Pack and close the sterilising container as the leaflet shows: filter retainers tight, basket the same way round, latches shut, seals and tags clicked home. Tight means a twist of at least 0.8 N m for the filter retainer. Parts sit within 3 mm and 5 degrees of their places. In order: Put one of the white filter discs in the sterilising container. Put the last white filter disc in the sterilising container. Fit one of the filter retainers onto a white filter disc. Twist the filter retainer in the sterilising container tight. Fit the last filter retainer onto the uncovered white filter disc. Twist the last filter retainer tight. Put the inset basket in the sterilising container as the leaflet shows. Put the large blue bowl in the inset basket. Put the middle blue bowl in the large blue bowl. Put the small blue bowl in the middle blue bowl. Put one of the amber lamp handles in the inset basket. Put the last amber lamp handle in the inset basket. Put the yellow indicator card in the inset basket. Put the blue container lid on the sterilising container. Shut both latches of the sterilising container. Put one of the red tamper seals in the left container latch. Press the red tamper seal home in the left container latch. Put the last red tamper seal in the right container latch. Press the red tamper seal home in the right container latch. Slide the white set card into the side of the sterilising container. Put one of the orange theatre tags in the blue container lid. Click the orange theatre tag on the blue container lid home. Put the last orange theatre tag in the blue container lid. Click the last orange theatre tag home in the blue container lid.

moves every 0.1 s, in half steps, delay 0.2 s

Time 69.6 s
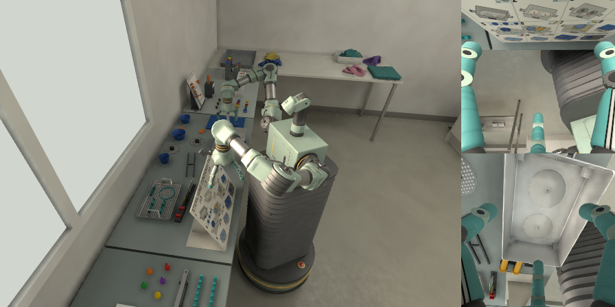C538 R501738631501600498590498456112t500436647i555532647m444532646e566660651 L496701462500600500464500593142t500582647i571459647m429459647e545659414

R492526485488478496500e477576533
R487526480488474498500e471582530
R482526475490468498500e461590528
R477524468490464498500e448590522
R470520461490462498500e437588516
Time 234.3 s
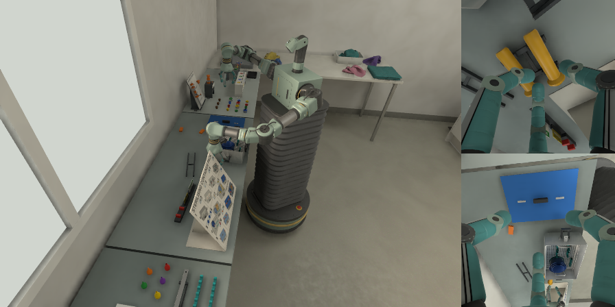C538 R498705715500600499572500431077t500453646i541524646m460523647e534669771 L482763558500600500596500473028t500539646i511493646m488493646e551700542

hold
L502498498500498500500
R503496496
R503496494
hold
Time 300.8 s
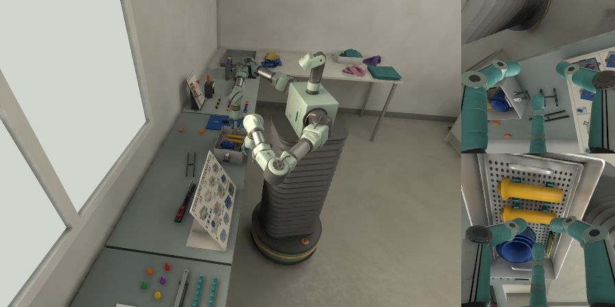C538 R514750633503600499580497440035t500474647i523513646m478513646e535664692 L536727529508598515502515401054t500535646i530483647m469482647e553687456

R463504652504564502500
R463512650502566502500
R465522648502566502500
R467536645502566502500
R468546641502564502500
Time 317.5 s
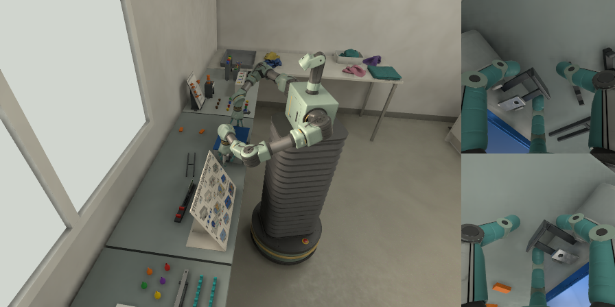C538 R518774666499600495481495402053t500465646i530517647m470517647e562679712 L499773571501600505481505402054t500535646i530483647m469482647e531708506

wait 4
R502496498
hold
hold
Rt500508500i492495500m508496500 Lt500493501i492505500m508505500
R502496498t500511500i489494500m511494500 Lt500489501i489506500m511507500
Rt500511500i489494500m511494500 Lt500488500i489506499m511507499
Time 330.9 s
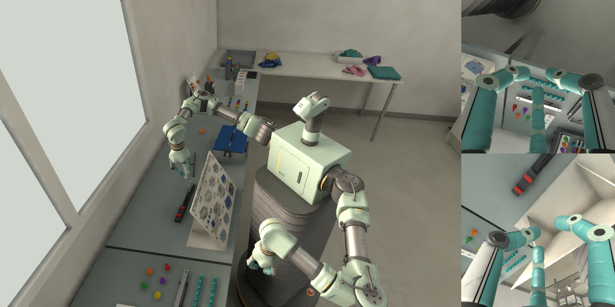C538 R449716481506600498599495509030t500495644i528516647m473516647e469656549 L533727374495599514560513422025t500520647i518490647m482490647e593686329

R475624461512408498500
R475634457512400497500
R474638454511398494500
R475636457512400492500
R477622462510408491500
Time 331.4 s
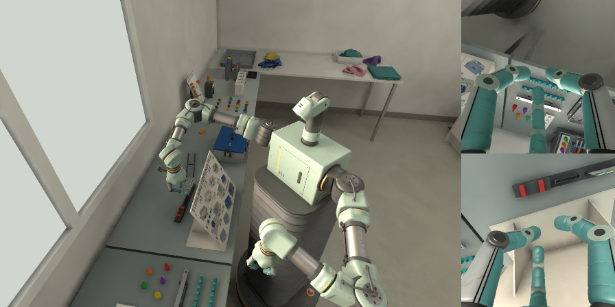C538 R444740473506599509576490564030t500495644i528516647m473516647e462661535 L532727374496599513560513422025t500520647i518490647m482490647e593686329

R482604466508420491500
R487578475506440492500
R492552483505460493500
R497528492502478496500
hold
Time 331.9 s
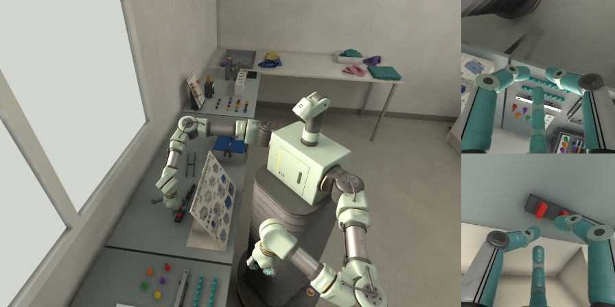C538 R439764465505598519525480595030t500495644i528516647m473516647e457672514 L532727374495599514560514422025t500520647i518490647m482490647e593686329

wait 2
R502496501
hold
R500496500
hold
R499496502
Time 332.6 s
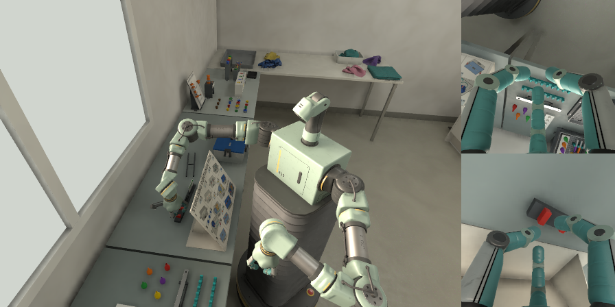C538 R438767465504598520518479596030t500495644i528516647m473516647e456675511 L533727374495599514560514422025t500520647i518490647m482490647e593686329

hold
hold
hold
R503518508
R502538516501502503500
R502550516
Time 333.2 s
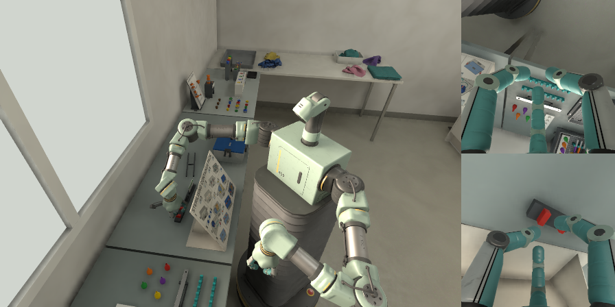C538 R438767465504598520519479596030t500495644i528516647m473516647e456675511 L533727374495599514560514422025t500520647i518490647m482490647e593686329

R501546513
R501542507
R501536503
R502524501
hold
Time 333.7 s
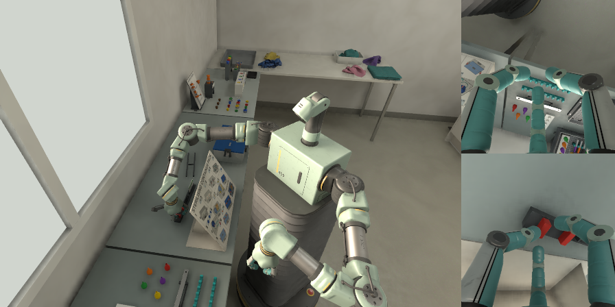C538 R438776467504598521520479596030t500495644i528516647m473516647e457680511 L533727374495599514560514422025t500520647i518490647m482490647e593686329

hold
Rt500500501
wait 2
Rt500499502
Rt500497502i496498501m503498501
Rt500496502
Rt500495502i496498501m504497501
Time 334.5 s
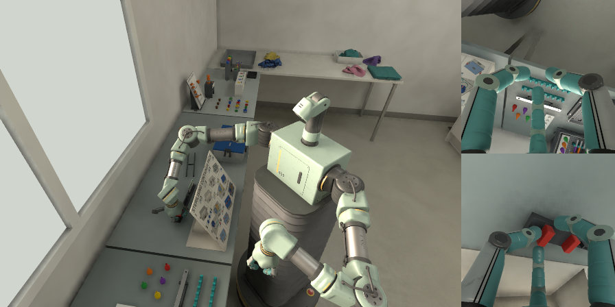C538 R438779467504598521520479596029t500497645i528516647m473516647e457682510 L533727374495599514560514422025t500520647i518490647m482490647e593686329

Rt500494502i495497500m505497500
Rt500494501i494496499m506497499
Rt500493501m505497499
Rt500494501m504498499
Rt500496502i495498499m505497499
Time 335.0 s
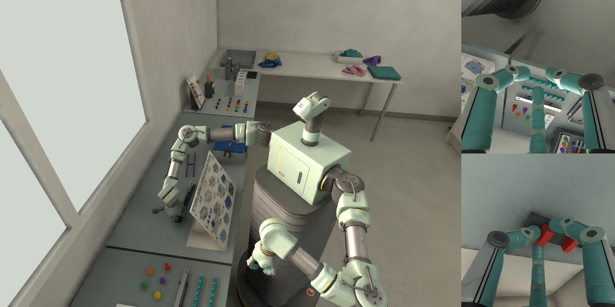C538 R438779467504598521520479596021t500494645i521512647m479512647e457682511 L533727374495599514560514422025t500520647i518490647m482490647e593686329

Rt500502501i493498498m506497499
Rt500506499i492498498m507497498
Rt500506499i491498497m508497497
Rt500506499i491499497m509498497
Rt500504500i490499497m510498497
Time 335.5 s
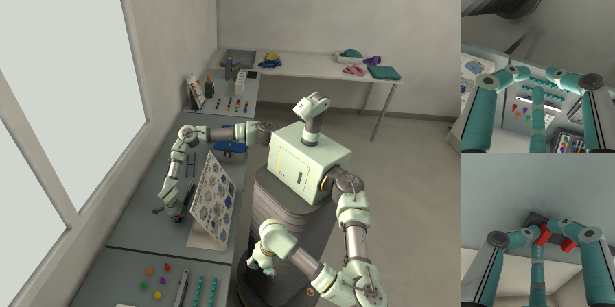C538 R438779467504598521520479596017t500496645i520511647m480511647e457682511 L533727374495599514560514422025t500520647i518490647m482490647e593686329

hold
R504490502t500497499i498498499m503499499
R504474502i497496498m504498498
R502450501i496496497m505498497e498464499
R502430501t500497499i494497497m506498497e498454506
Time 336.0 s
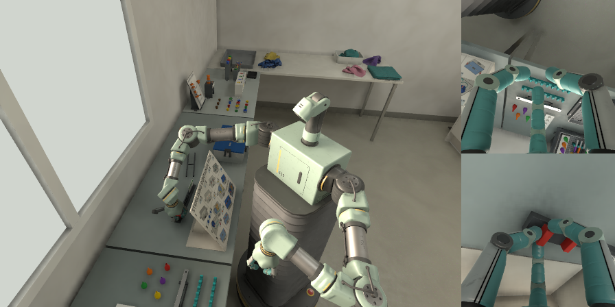C538 R438779467504598521519479596017t500496645i520511648m480511648e457682510 L533727374495599514560514422025t500520647i518490647m482490647e593686329

R502424501t500500499i492498497m508498497e499454506
R504432502t500501500i491500497m509499497e501464509
R502448501e501472503
R502470501
hold
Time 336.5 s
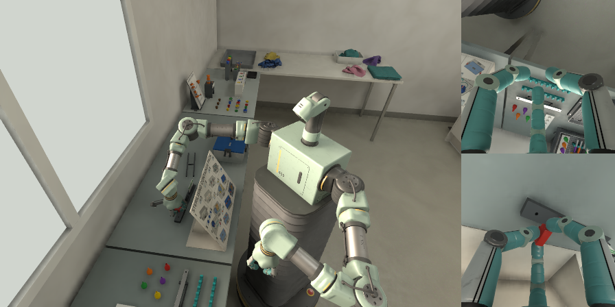C538 R438765467503598521520479596017t500494644i520509646m480510647e457674513 L533727374495599514560514422025t500520647i518490647m482490647e593686329

hold
hold
hold
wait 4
R504496526
R505494554
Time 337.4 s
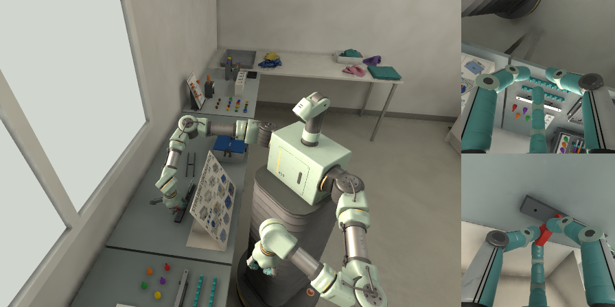C538 R438763467504598521520479596017t500495644i520510646m480510647e457671514 L533727374495599514560514422025t500520647i518490647m482490647e593686329

R506492594
R508490621498500499500e521504613
R509488638e532504629
R510488645e543516635
R510488645e550516628
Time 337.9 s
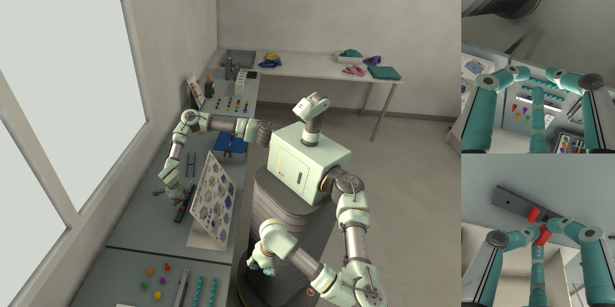C538 R439762483504598520520480596017t500495644i520510646m480510647e459670527 L533727374495599514560514422025t500520647i518490647m482490647e593686329

R510486645500500500500e560516625
R515488643e568518620
R522488642
R535486639500500500500
R552486633
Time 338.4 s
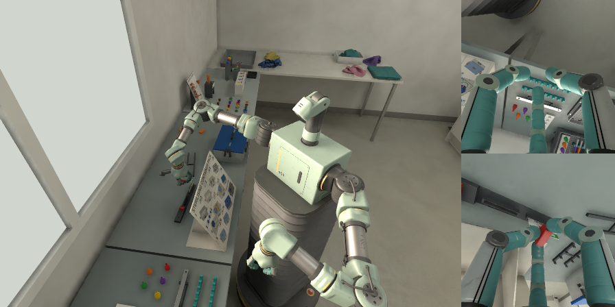C538 R441760515504598519519480596017t500495644i520510646m480510647e471674556 L532727374496599514560514422025t500520647i518490647m482490647e593686329

R571486624498500499500
R589486614
R603486600
R614486590
R620486581500500500500e639520566
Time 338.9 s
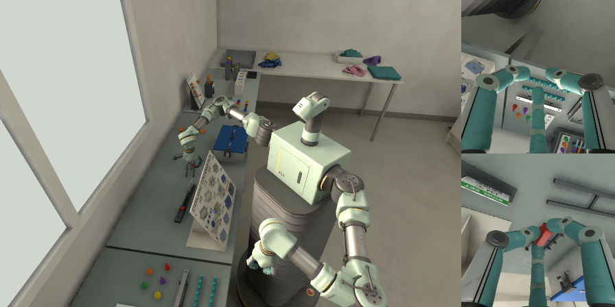C538 R454758543504598518519482596017t500495644i520510646m480510647e494680581 L532727374495599514560513421025t500520647i518490647m482490647e593686329

R623486578e646516555
R625488575e651510544
R625488575500500500500
R620488570
R610488564e642480513
